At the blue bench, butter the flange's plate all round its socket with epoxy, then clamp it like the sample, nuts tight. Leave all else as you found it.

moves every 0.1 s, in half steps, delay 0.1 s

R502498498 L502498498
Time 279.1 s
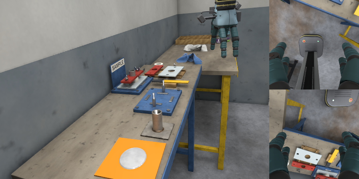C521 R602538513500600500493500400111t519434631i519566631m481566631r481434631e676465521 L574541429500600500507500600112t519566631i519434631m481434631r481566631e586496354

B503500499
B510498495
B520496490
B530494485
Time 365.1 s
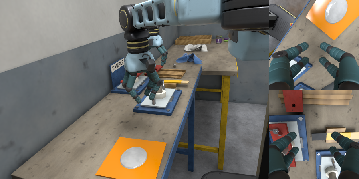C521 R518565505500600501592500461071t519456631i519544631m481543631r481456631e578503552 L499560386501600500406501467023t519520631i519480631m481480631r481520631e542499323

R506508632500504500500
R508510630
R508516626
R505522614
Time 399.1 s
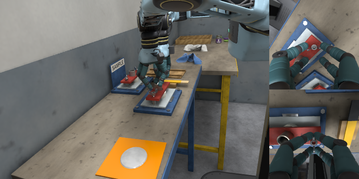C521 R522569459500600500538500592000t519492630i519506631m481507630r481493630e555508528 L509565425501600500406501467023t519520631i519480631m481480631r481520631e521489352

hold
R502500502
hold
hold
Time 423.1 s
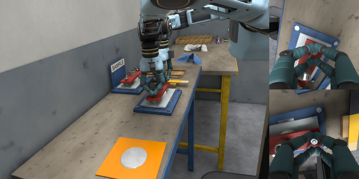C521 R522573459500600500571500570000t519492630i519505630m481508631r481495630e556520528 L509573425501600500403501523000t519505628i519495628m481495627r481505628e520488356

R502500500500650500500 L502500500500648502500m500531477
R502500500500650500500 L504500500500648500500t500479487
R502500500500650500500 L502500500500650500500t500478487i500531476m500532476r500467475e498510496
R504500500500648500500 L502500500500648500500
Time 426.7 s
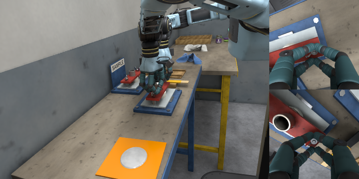C521 R522573459500600500491500600000t519492630i519505630m481508630r481495630e555519528 L509573425500600500421500439000t519506628i519495627m481494628r481505628e520486357

R504500500500648500500 L502500500500648500500t500504502i500495502
R502500500500650500500r500502499 L502500500500648500500t500497499i500505498m500505498r500493497
R502500500500650500500 L502500500500648500500t500486492i500522487m500521487r500477486e498510496
R502500500500648500500 L502500500500648500500t500477485i500533474m500532474r500466473
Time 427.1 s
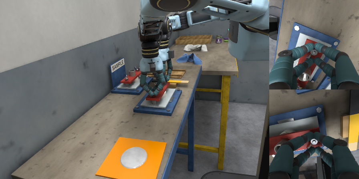C521 R522573459500600500564500577000t519492630i519505630m481508630r481495630e556521528 L509573425500600500401500512000t519507629i519494628m481493628r481506629e520489356

R504500500500648500500 L502498500500650500500i500531476m500532476r500468475
R502500500500648500500 L502498500502650500500t500479487e498510498
R502500500502650500500 L502500500502650500500i500531477
R502500500502650500500 L502500500502648502500t500479487r500467475
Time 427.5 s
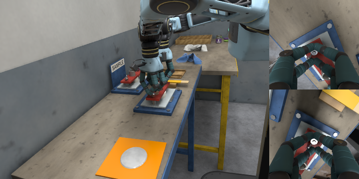C521 R522573459500600500599500488000t519492630i519505630m481508630r481495630e556524527 L509573426500600500457500590000t519505628i519496627m481495627r481505628e519491355

R502500500500650500500 L502500500500648502500t500478487m500532477e498508500
R502498500500648500500 L502500500500648500500
R502500500500648500500 L502500500500650500500
R502498500500648500500 L502500500500648500500i500532476r500466475e500506494
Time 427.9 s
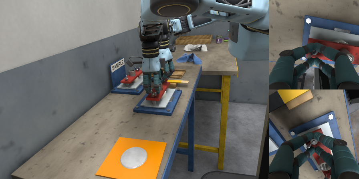C521 R522573459500600500562500422000t519492630i519505630m481508630r481495630e557526527 L509573426500600500532500595000t519505628i519496628m481495628r481505628e519492355

R502492500500588500500 L502494498500588500500t499478487m500533476
R502482500500492500500 L502482500500492500500
R502476500500408500500 L502476500500406500500
R502474500500364500500 L502474500500364500500t500480488i500530479m500530478r500468477e506480498
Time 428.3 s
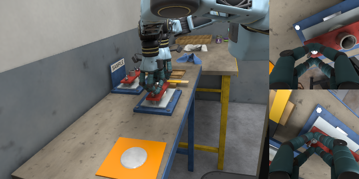C521 R522571459500600500539500408000t519492630i519505630m481508630r481495630e557527526 L509571425500600500557500582000t518505628i519495628m481495629r481505629e520491354

R504482500500352500500 L502480500500354500500t500478486i500533475m500533474r500466473e504480504
R502488502500352500500 L502488500500352500500i500533475e502484508
R502496502500352500500 L502494502500352500500e502486504
R502498502500352500500 L502498502500350500500
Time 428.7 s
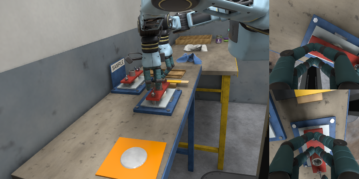C521 R522568459500600500596500471000t519492630i519505630m481508630r481495630e556523527 L509568425500600500473500596000t518505628i519496628m481495629r481505629e520488354

R502500500500352500500 L502500500500352500500
R502498500500352500500 L504500500498352500500t500483490i500525483m500526482r500473481
R502500500500352500500 L502498500498352500500t500489494i500517490m500517489r500481488e501486512
R502498500500350500500 L502498502498350500500t500496498i500508496m500508495r500490495
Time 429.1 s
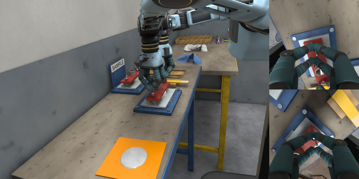C521 R522569459500600500583500556000t519492630i519505630m481508630r481495630e555520527 L509569425500600500408500539000t518505629i519495628m481495629r481505629e521487355

R502498500498350500500 L502498502500350500500t500503501i500498501m500498500r500501500
R502500500498350500500 L502500500500352500500i500498501e502484508
R502502502498352500500 L502502500500352500500
R502504502500352500500 L502504500500352500500
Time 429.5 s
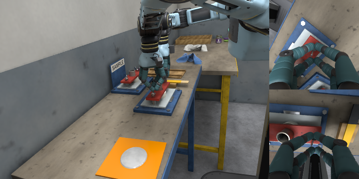C521 R522569459500600500508500600000t519492630i519505630m481508630r481495630e555518528 L509569425500600500412500453000t518508630i519493629m481492629r481507630e521484356

R502514502500382500500 L502514500500382500500t500490495i500515491m500516491r500484490
R502524500500430500500 L502524500500430500500t500480488i500528480m500529480r500471479
R502526500500504500500 L502526500500502500500t500477485i500532474m500532474r500468473
R502518500500572502500 L502518500500572500500t500484491i500523484m500524483r500476483e494512506
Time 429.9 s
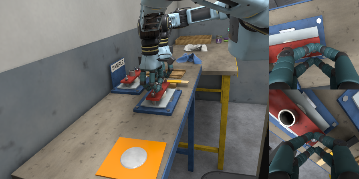C521 R522572459501600500460500592000t519492630i519505630m481508630r481495630e555519528 L509572425500600500444500417000t518505628i519496628m481495628r481504628e521484357

R502508500500620502500 L504508500500620500500t500491495i500514491m500515490r500485490e496512500
R504502500500642502500 L504502500500642500500t500498499i500505497m500506497r500494496e496512498
R504500500500648500500 L502500500500648500500t500504502i500495501m500496501r500503501
R502500500500650500500 L502500500500650500500t500493496i500512493m500511493r500487492
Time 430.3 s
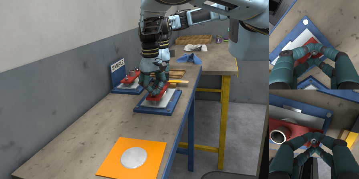C521 R522573459500600500535500594000t519492630i519505630m481508630r481495630e556521528 L509573425501600500402500479000t518507628i519494628m481494628r481506628e520486357

R502500500500650500500 L502500500500650500500t500483490i500526482m500525482r500473481
R502500500500648500500 L502500500500648502500t500478486i500532476m500531476r500467475e498512496
R502500500500648500500 L502500500502648500500m500531477
R502500500500648500500 L502500500502648500500m500531478
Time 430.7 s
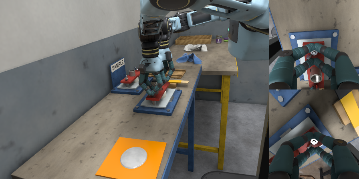C521 R522573459500600500595500532000t519492630i519505630m481508630r481495630e556524527 L509573425500600500422500562000t518505627i519496627m481495627r481504627e520488356

R502500500500650500500 L502500500500650500500i500531478r500468477e498510496
R502500500500650500500 L502500500500650502500t500478487r500467476
R502500500500650500500 L502500500500650502500m500531477
R502500500500648500500 L502500500500648500500i500531477m500532477e500506494
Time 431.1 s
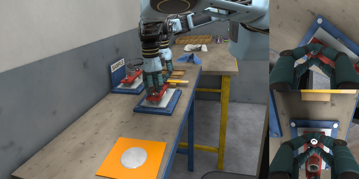C521 R522573459500600500584500446000t519492630i519505630m481508630r481495630e557527527 L509573425500600500500500600000t518505628i519496628m481495627r481505628e519490355

R502500500500648500500 L502500500500648500500i500532476
R502500500500648500500 L502500500500648500500t500478487r500466474
R502500500500618500500 L502500500500618500500
R502500500500570500500 L502500500500570500500
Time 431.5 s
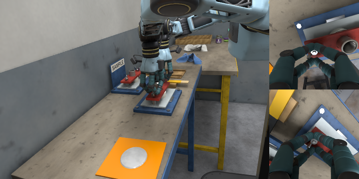C521 R522573459500600500523500403000t519492630i519505630m481508630r481495630e557530526 L509573425500600500569500572000t518505628i519496628m481496628r481505629e519491355

R502500500500528500500 Lm500533476
hold
Rt500501500
Lm500533475
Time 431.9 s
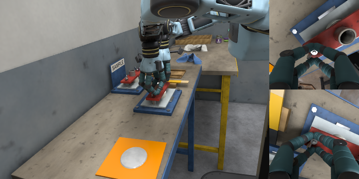C521 R522573459500600500503500400000t519492630i519505630m481508630r481495630e558531525 L509573425500600500582500557000t518505628i519495628m481496629r481505629e519492354

R502492500500470500500 L502494500500470500500
R502482500500424500500t500502499e492472504 L502482500500424500500e504484502
R502474500500382500500t500500499i500500499m500498499r500500499e488452509 L502474500500382500500t500481489i500529480m500529479r500469478e506478502
R502474500500362500500t500495500i500507500m500504500r500494500e488452509 L502474500500362500500t500494496i500513493m500513492r500486491e506476502
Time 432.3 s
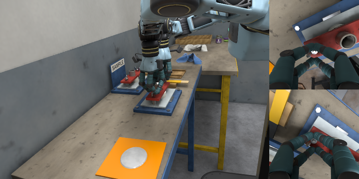C521 R522571459500600500538500407000t519492630i519506630m481508630r481495630e557527526 L509571425500600500558500582000t518505629i519496628m481496629r481505629e520490354

R504480502500356500500t500489501i500513501m500510501r500487501 L502480500500356500500t500508501i500494501m500493500r500505500e504482504
R502490500500354500500t500489501i500513501m500511501r500487501 L502490500500354500500t500512503i500488503m500487503r500512502e502486506
R502496500500354500500t500493501m500508501 L502496502500354500500m500489502r500511502e500488506
R502498500500354500500t500498500i500504500r500496500 L502498502500354500500i500491502m500492502
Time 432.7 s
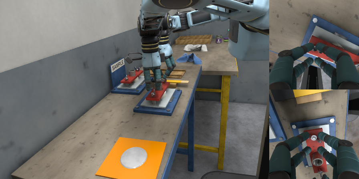C521 R522569459500600500595500469020t519481631i519518631m481518631r481483631e556522527 L509569425500600500475500597011t518515631i519487630m481487630r481513630e521487354

R502500500500354500500i500501500m500501500 L502500500500354500500t500502500
R502504502500354500500t500501500 L504504500498354500500e500488510
R502508502500384502500i500499500m500499500r500501500 L504510500498384500500
R502514502500432500500t500501500 L502514502500432500500
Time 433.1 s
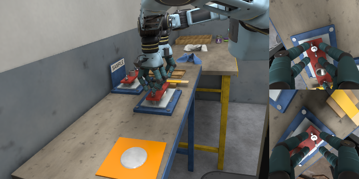C521 R522569459500600500586500550021t519481631i519519631m481519631r481482631e555520527 L509569425500600500411500546017t518517631i519483631m481484631r481517631e521485356

R502518500 L502518500
R502522500500494500500t500502500i500499500m500499500r500501500 L502520500500494500500t500499500i500501500m500501500r500499500
R502518500t500505500i500495500m500495500r500505500 L502518500t500495500i500505500m500505500r500495500
R502512500t500505500m500495500
